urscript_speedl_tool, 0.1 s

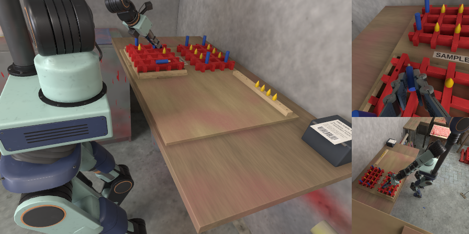R -63 336 1021, 46 67 59, 80 -1 -61, 15. Base. Camera 1273, 6 59 80, 100 -10 0

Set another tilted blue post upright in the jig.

speedl(in_tool([0.036, 0.000, -0.031, -0.04, -0.04, 0.02]), a=5)
rq_move(255)
set_base([0.000, 0.000, 0.00])
